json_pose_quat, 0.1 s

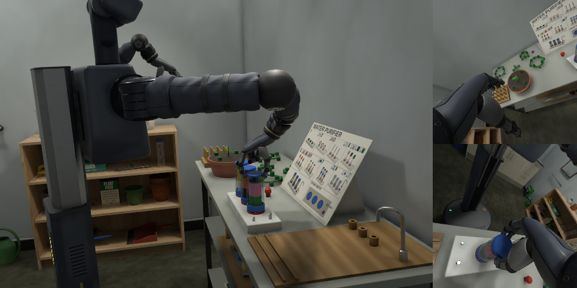R 435 -189 161, 0 -1 -100, -67 74 -1, 49, tips 15 15 124, 24 78 125, 6 78 125, -9 40 59, -21 40 53. L 403 378 427, 0 0 -100, -98 18 0, 96, tips 15 12 123, 21 -106 124, 4 -106 125, -13 -107 122, -28 -104 102. Base. Camera -261 -1140 502, 50 85 -20, 86 -51 -5
{"right": {"position": [0.435, -0.189, 0.161], "rotation": [0.001, 0.360, -0.933, 0.004], "gripper": 0.049, "thumb": [0.015, 0.015, 0.124], "index": [0.024, 0.078, 0.125], "middle": [0.006, 0.078, 0.125], "ring": [-0.009, 0.040, 0.059], "little": [-0.021, 0.040, 0.053]}, "left": {"position": [0.403, 0.378, 0.427], "rotation": [0.001, -0.641, 0.767, 0.001], "gripper": 0.096, "thumb": [0.015, 0.012, 0.123], "index": [0.021, -0.106, 0.124], "middle": [0.004, -0.106, 0.125], "ring": [-0.013, -0.107, 0.122], "little": [-0.028, -0.104, 0.102]}, "base": [0.000, 0.000, 0.000]}

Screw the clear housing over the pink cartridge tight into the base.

{"right": {"position": [0.435, -0.188, 0.160], "rotation": [0.002, 0.137, -0.991, -0.001], "gripper": 0.034, "thumb": [0.016, 0.033, 0.121], "index": [0.023, 0.069, 0.124], "middle": [0.006, 0.069, 0.123], "ring": [-0.009, 0.041, 0.057], "little": [-0.021, 0.040, 0.052]}}
